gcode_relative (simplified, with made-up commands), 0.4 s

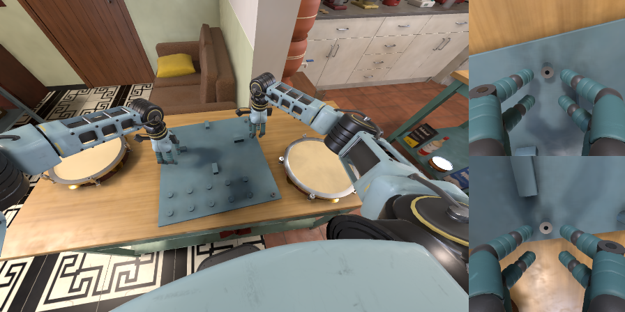R 571 -265 40, 0 0 -100, 98 -21 0, 30, tips 18 -23 131, 19 23 131, -19 23 131, -19 -23 131. L 541 106 39, 0 0 -100, 95 -31 0, 29, tips 18 23 131, 19 -23 131, -19 -23 131, -19 23 131. Base. Head -18 54. Camera 124 -23 553, 55 -17 -82, -30 -95 0

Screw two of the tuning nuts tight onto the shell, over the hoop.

T1 G91 G1 X-0.2 Y0.6 Z-7.1 A0.0 B0.0 C0.0 S30.3
T2 G91 G1 X0.5 Y0.4 Z-6.8 A0.0 B0.0 C0.0 S30.1
